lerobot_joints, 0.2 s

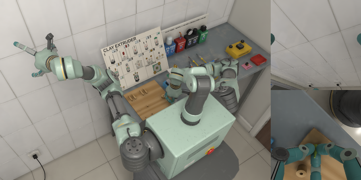R joints 53 56 -76 128 -151 108 116, 353 -253 32, 0 0 -100, -17 99 0, 3, tips 0 -11 145, 8 5 144, -8 4 145. L joints 83 -16 34 120 22 -144 102, 572 355 542, 91 24 -35, 25 -97 -2, 142, tips 0 82 147, 71 -41 147, -71 -41 147. Torso joints 449. Base. Camera -254 419 1236, 52 -35 -78, -54 -84 1
{"right_j1.pos": 52.7, "right_j2.pos": 55.8, "right_j3.pos": -76.1, "right_j4.pos": 127.8, "right_j5.pos": -151.5, "right_j6.pos": 107.6, "right_j7.pos": 115.8, "right_grip.pos": 2, "right_thumb_x.pos": 0.0, "right_thumb_y.pos": -10.9, "right_thumb_z.pos": 144.9, "right_index_x.pos": 8.0, "right_index_y.pos": 4.7, "right_index_z.pos": 144.5, "right_middle_x.pos": -7.9, "right_middle_y.pos": 4.3, "right_middle_z.pos": 144.6, "left_j1.pos": 83.2, "left_j2.pos": -15.9, "left_j3.pos": 33.7, "left_j4.pos": 120.1, "left_j5.pos": 21.8, "left_j6.pos": -143.8, "left_j7.pos": 102.0, "left_grip.pos": 100, "left_thumb_x.pos": 0.0, "left_thumb_y.pos": 82.0, "left_thumb_z.pos": 146.6, "left_index_x.pos": 71.1, "left_index_y.pos": -41.0, "left_index_z.pos": 146.5, "left_middle_x.pos": -71.1, "left_middle_y.pos": -41.0, "left_middle_z.pos": 146.5, "t1.pos": 449.3, "forward.pos": 0.0, "left.pos": 0.0, "turn_left.pos": 0.0}

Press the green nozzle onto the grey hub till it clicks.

{"right_j1.pos": 56.4, "right_j2.pos": 56.9, "right_j3.pos": -75.7, "right_j4.pos": 129.0, "right_j5.pos": -148.5, "right_j6.pos": 109.7, "right_j7.pos": 114.7, "right_grip.pos": 0, "right_thumb_x.pos": 0.0, "right_thumb_y.pos": -3.4, "right_thumb_z.pos": 141.4, "right_index_x.pos": -1.6, "right_index_y.pos": -0.7, "right_index_z.pos": 139.0, "right_middle_x.pos": 1.8, "right_middle_y.pos": -1.0, "right_middle_z.pos": 139.0, "left_j1.pos": 83.2, "left_j2.pos": -15.9, "left_j3.pos": 33.7, "left_j4.pos": 120.1, "left_j5.pos": 21.8, "left_j6.pos": -143.9, "left_j7.pos": 102.0, "left_grip.pos": 100, "left_thumb_x.pos": 0.0, "left_thumb_y.pos": 82.0, "left_thumb_z.pos": 146.6, "left_index_x.pos": 71.1, "left_index_y.pos": -41.0, "left_index_z.pos": 146.5, "left_middle_x.pos": -71.1, "left_middle_y.pos": -41.0, "left_middle_z.pos": 146.5, "t1.pos": 449.1, "forward.pos": 0.0, "left.pos": 0.2, "turn_left.pos": 0.0}
